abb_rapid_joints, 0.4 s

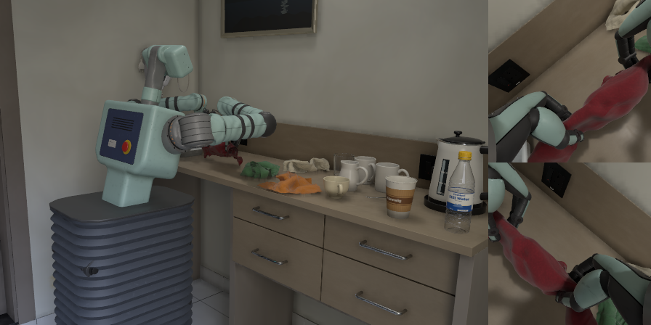R joints 101 28 -64 88 102 -106 118, 538 77 916, -26 17 -95, 96 -1 -27, 3, tips 14 27 105, 18 43 104, 5 42 107. L joints 83 74 -54 108 110 -94 86, 545 214 917, -28 -15 -95, -96 1 28, 3, tips 13 -25 105, 20 -40 105, 4 -41 105. Torso joints 147. Base. Camera -797 -1386 1259, 68 70 -20, 72 -70 2
T_ROB_R: MoveAbsJ [101.4,27.6,-63.9,87.7,102.1,-106.2,118.0], vmax, fine, tool0;
T_ROB_R: g_MoveTo 3.2;
T_ROB_R: Set_thumb [13.6,26.7,104.6];
T_ROB_R: Set_index [17.8,43.3,103.6];
T_ROB_R: Set_middle [4.5,41.6,107.2];
T_ROB_L: MoveAbsJ [83.0,73.9,-54.4,108.4,110.1,-93.8,86.2], vmax, fine, tool0;
T_ROB_L: g_MoveTo 2.6;
T_ROB_L: Set_thumb [13.0,-25.3,105.1];
T_ROB_L: Set_index [19.5,-40.0,104.8];
T_ROB_L: Set_middle [3.7,-40.9,105.1];
Set_torso [146.9];
Set_base [0.0,0.0,0.0];

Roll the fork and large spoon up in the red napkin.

T_ROB_R: MoveAbsJ [101.4,27.7,-63.9,87.8,102.1,-106.2,118.2], vmax, fine, tool0;
T_ROB_R: g_MoveTo 0.0;
T_ROB_R: Set_thumb [13.9,40.2,100.1];
T_ROB_R: Set_index [17.2,39.2,101.8];
T_ROB_R: Set_middle [4.3,32.7,102.7];
T_ROB_L: MoveAbsJ [83.1,73.8,-54.4,108.4,110.1,-93.8,86.2], vmax, fine, tool0;
T_ROB_L: g_MoveTo 0.0;
T_ROB_L: Set_thumb [14.4,-42.5,99.9];
T_ROB_L: Set_index [16.1,-29.5,99.8];
T_ROB_L: Set_middle [4.1,-36.7,103.1];
Set_base [-0.1,0.0,0.0];
